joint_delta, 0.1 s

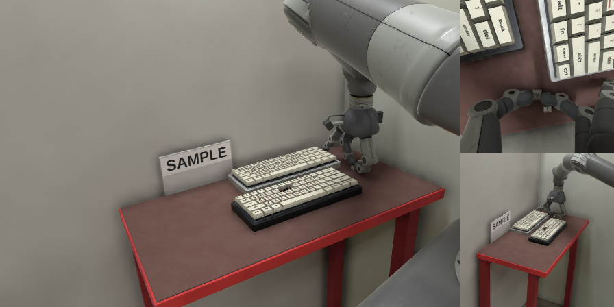R joints 18 70 -51 70 36 74 -67, 558 -484 9, 4 -2 -100, 89 -45 4, 11, tips 0 -19 158, 30 122 159, 0 15 160, -30 125 157. Torso joints 740. Camera 44 319 443, 75 -55 -38, -61 -79 -8

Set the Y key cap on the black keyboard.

R500500500501501498500497t500502500i500503497m500497500r500499500
